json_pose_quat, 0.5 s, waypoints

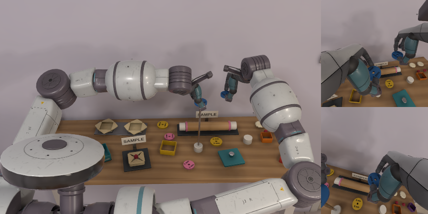R 747 -525 247, 4 26 -96, 100 -9 1, 27, tips 25 25 134, 25 91 136, 9 55 80. L 658 -405 270, 8 -42 -91, -98 -18 0, 28, tips 24 -25 135, 25 -90 135, 9 -56 79. Camera -388 -297 1015, 81 5 -59, 3 -100 -3
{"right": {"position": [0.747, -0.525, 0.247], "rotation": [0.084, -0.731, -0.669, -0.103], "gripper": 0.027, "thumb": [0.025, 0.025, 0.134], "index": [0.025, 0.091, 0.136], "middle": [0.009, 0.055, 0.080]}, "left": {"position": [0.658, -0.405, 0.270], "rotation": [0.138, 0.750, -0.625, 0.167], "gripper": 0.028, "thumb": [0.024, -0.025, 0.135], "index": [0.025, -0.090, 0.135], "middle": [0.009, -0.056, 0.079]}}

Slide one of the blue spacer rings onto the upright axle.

{"right": {"position": [0.747, -0.524, 0.249], "rotation": [0.084, -0.733, -0.667, -0.103], "gripper": 0.012, "thumb": [0.026, 0.048, 0.126], "index": [0.029, 0.067, 0.126], "middle": [0.009, 0.056, 0.079]}, "left": {"position": [0.658, -0.405, 0.256], "rotation": [0.138, 0.750, -0.625, 0.169], "gripper": 0.013, "thumb": [0.025, -0.048, 0.127], "index": [0.029, -0.067, 0.125], "middle": [0.009, -0.056, 0.080]}}
